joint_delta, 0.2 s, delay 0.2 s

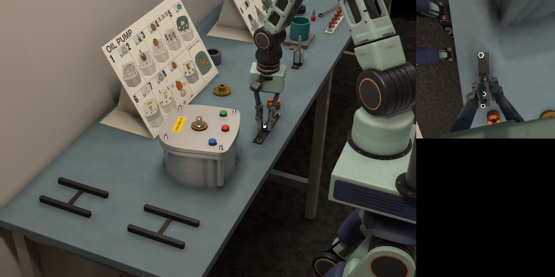R joints 38 35 10 122 -14 23 -119, 382 -195 28, 1 0 -100, 98 22 1, 14. Torso joints 387. Base. Camera -125 1283 1101, 34 -73 -59, -91 -42 -1

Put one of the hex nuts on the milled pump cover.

R502496502501501503499494 B500500500
